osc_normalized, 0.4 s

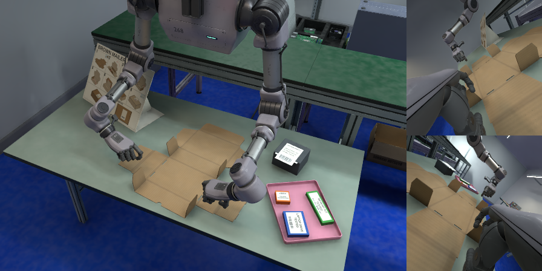R 257 -204 73, 2 24 -97, 10 97 24, 28, tips 15 17 108, 24 76 109, 5 43 74, -11 40 66, -27 38 59. L 294 177 73, -2 -24 -97, 9 97 -24, 28, tips 16 -17 109, 24 -76 110, 5 -43 74, -11 -40 66, -27 -38 59. Base. Camera 1083 508 1112, -69 -33 -65, -44 90 1

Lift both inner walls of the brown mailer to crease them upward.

[-0.372, -0.303, -0.216, -0.070, 0.012, -0.001, 0.42, 0.000, 0.000, 0.000, 0.000, 0.000, 0.000, 0.000, 0.000, 0.000, 0.000, 0.000, 0.000, 0.000, 0.000, 0.000, -0.309, 0.372, -0.214, 0.073, -0.009, 0.001, 0.42, 0.000, 0.000, 0.000, 0.000, 0.000, 0.000, 0.000, 0.000, 0.000, 0.000, 0.000, 0.000, 0.000, 0.000, 0.000, 0.000, 0.000, 0.000]
